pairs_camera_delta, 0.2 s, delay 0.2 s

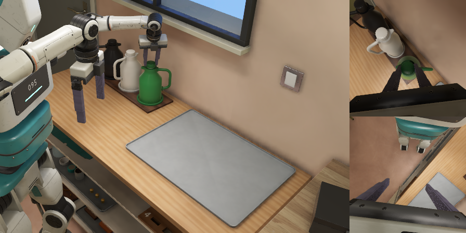R -259 -31 1186, -5 81 58, 25 -55 80, 128. L -118 -268 1889, -12 58 81, 97 -9 21, 44. Base. Camera 1107, 5 -81 -58

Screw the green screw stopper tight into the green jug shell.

R: position x=+0 y=+0 z=+0 rotation rx=+0.0 ry=+0.0 rz=+0.0 | L: position x=+0 y=+0 z=+1 rotation rx=-1.9 ry=+34.4 rz=+24.1 grip=-10 | base forward=+0 left=+0 turn_left=+0.0
